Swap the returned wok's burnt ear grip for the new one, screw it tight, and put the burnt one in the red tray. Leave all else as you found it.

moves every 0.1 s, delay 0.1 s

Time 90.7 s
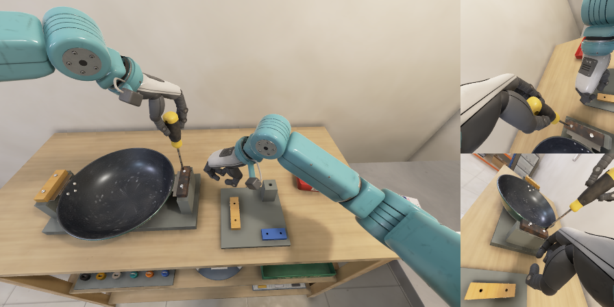C546 R495608327500600500410500543006t517532606i518563608m506543575e578585290 L465568339499600500446500416023t516474624i524436626m506437625e392514277 E497546

L499500499500549500500e506551519
L498501498500553500500
L498501498500554500500
L500499499500536500500
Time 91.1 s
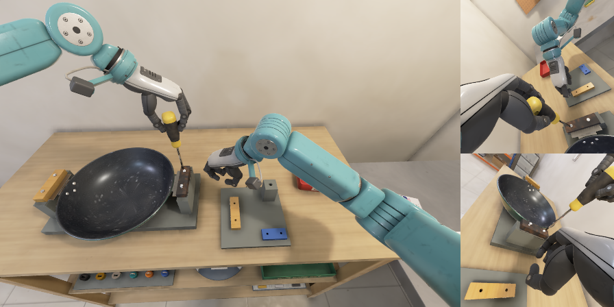C546 R495607327500600500410500543006t517532606i518563608m506543575e577585290 L465568339500600500405500468023t516474624i524436626m506437625e394531284 E497546

L501499500500515500500
hold
hold
hold
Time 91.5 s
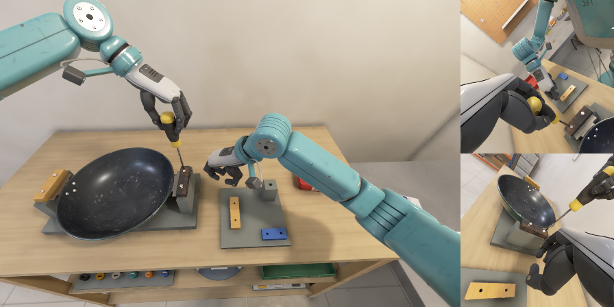C546 R495607327500600500410500543006t517532606i518563608m506543575e577585290 L465567338501600500401501511023t516474624i524436626m506437625e400533288 E497546

L501500499
L500501498
L499504499501499500500
L500507500500495500500
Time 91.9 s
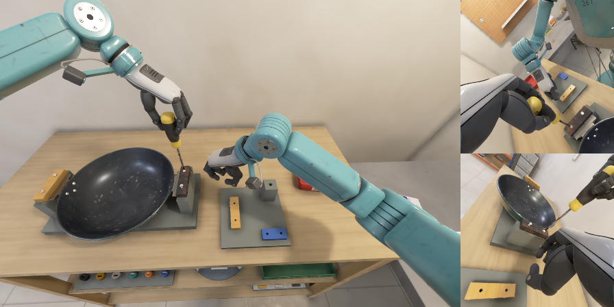C546 R495607327500600500410500543006t517532606i518563608m506543575e577585290 L465567338500600500401500511023t516474624i524436626m506437625e400533288 E497546

L501505501500476500500
L501504501500456501500
L500504501500448500500
L501502501500449499500
